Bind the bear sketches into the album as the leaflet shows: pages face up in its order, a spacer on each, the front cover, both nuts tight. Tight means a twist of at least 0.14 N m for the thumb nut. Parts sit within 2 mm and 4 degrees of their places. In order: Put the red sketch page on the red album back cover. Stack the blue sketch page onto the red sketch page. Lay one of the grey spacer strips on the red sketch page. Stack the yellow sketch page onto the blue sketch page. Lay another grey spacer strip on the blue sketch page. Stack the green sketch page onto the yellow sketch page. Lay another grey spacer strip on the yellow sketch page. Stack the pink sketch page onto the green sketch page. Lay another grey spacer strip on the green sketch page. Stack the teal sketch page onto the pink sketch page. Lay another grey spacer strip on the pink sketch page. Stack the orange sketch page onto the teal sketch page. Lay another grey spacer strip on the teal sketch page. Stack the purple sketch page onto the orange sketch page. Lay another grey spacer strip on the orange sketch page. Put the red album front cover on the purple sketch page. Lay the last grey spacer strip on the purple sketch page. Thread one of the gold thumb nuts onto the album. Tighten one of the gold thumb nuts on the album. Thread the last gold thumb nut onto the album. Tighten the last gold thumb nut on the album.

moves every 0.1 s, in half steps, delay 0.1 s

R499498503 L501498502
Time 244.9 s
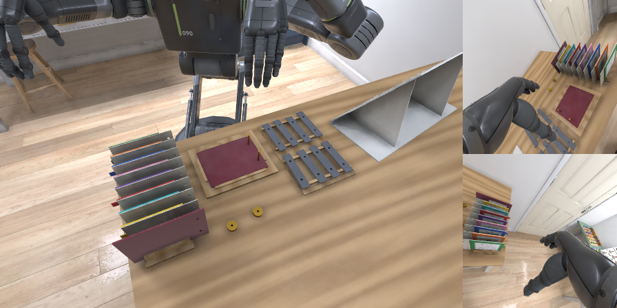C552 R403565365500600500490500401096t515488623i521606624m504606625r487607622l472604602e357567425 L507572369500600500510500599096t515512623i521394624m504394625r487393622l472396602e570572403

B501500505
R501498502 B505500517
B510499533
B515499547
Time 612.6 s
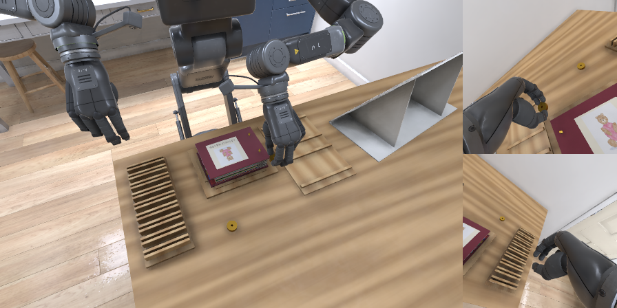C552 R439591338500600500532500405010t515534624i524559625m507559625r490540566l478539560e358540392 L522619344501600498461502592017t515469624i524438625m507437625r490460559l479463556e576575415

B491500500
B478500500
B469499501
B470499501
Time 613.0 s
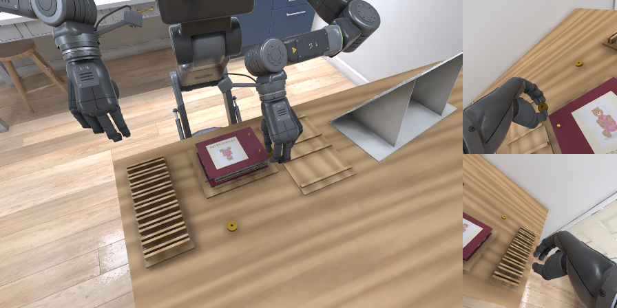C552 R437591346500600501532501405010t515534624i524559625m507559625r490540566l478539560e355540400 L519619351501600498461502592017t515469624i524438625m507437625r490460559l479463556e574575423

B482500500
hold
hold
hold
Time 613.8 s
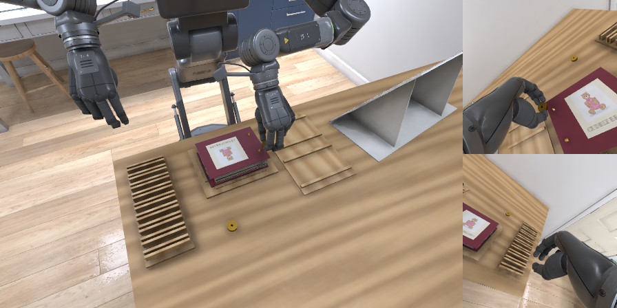C552 R435591351500600500532500405010t515534624i524559625m507559625r490540566l478539560e354540404 L518619356501600498461502592017t515469624i524438625m507437625r490460559l479463556e572575427

hold
hold
hold
hold
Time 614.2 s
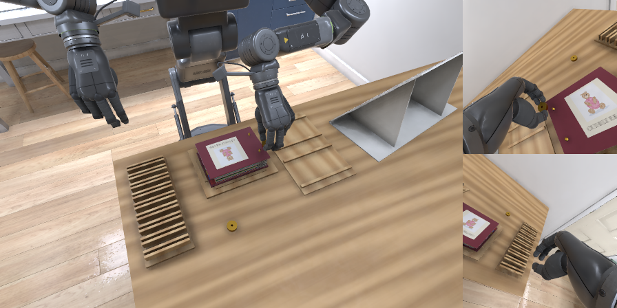C552 R435591350500600500532500405010t515534624i524559625m507559625r490540566l478539560e354540403 L518619356501600498461502592017t515469624i524438625m507437625r490460559l479463556e572575427

Le491524508
Le483546515
Le477552517
Le477548517
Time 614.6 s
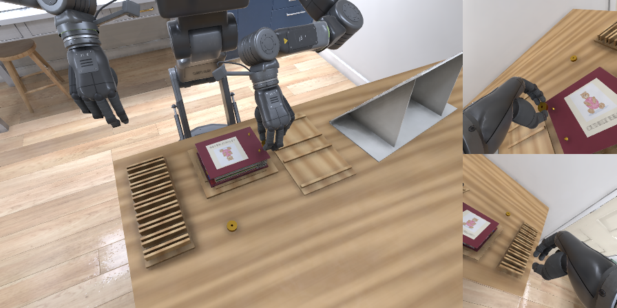C552 R435591350500600500532500405010t515534624i524559625m507559625r490540566l478539560e354540403 L518619356501600498461502592017t515469624i524438625m507437625r490460559l479463556e569582430

hold
hold
hold
L496502500501500502500
L488508500504500502500
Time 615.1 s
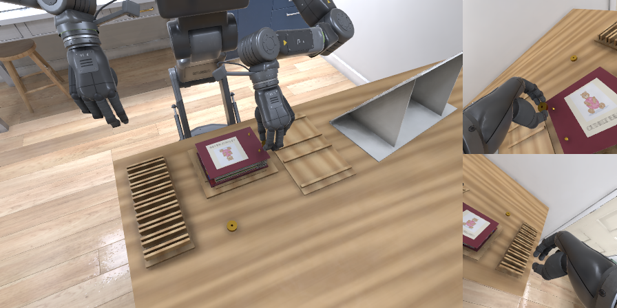C552 R435591350500600500532500405010t515534624i524559625m507559625r490540566l478539560e354540403 L518619356501600498461502592017t515469624i524438625m507437625r490460559l479463556e567585431

L484512501504500502500
L484510501502500503500
L491510501
L499510503
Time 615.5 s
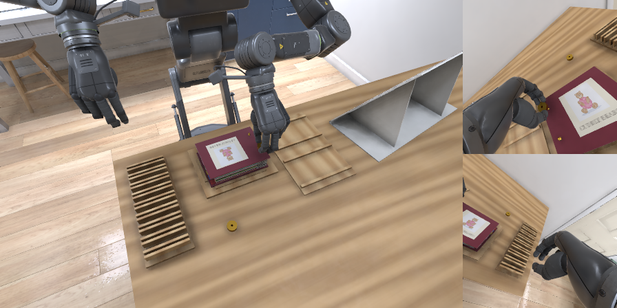C552 R435591350500600500532500405010t515534624i524559625m507559625r490540566l478539560e354540403 L514622356499600501461499592017t515469624i524438625m507437625r490460559l479463556e565587430

L502508503
L501506502
L501506502
L501506502
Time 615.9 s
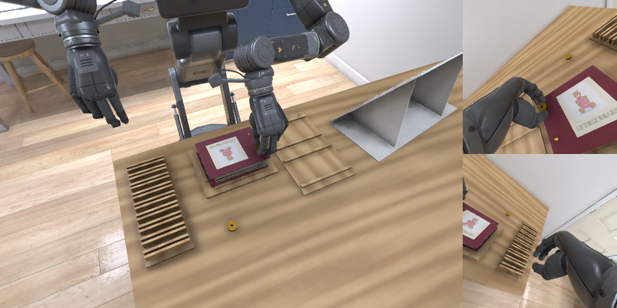C552 R435591350500600500532500405010t515534624i524559625m507559625r490540566l478539560e354540403 L514623356499600501461499592017t515469624i524438625m507437625r490460559l479463556e565587430

hold
hold
L504500502496502498500t500497500i500499500m500501500r500500507l500498504
L504498502495510496500t501488497i499504499m499505498r500499505l500498502
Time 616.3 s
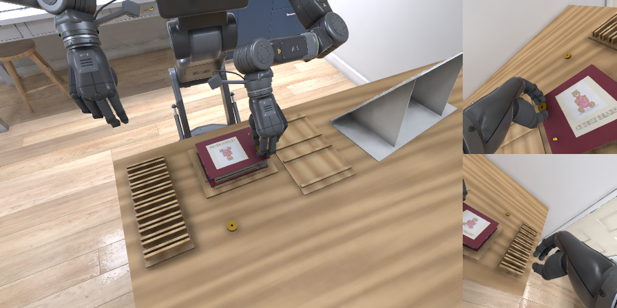C552 R435591350500600500532500405010t515534624i524559625m507559625r490540566l478539560e354540403 L514624356499600500461499592017t515470624i524438625m506437625r490460559l479463556e565588431

L504500502496546498500t502479493i499508497m499509496r500499501l500498500
L503500501497582499500t501477492i499510497m499511496r500500497l501499497
L504498502497600499500m500510496r500500497
L504498502500604500500r500500497l501499498
